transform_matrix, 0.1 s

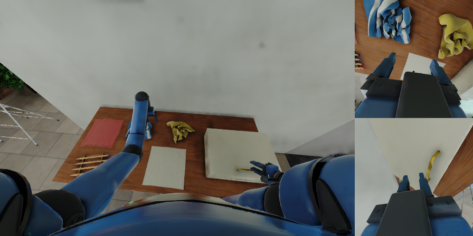R 275 -461 218, 63 25 -74, -75 -7 -66, 29. L 612 179 246, 0 0 -100, 0 -100 0, 94. Base. Camera 104 -3 947, 60 -2 -80, -4 -100 0
right matrix: 0.216 -0.750 0.625 0.275 -0.966 -0.071 0.248 -0.461 -0.142 -0.657 -0.740 0.218; gripper: 0.029
left matrix: 1.000 0.000 -0.001 0.612 0.000 -1.000 0.000 0.179 -0.001 0.000 -1.000 0.246; gripper: 0.094
base: 0.000 0.000 0.000

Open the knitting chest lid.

right matrix: 0.142 -0.744 0.653 0.247 -0.966 0.039 0.255 -0.460 -0.215 -0.667 -0.713 0.208; gripper: 0.026
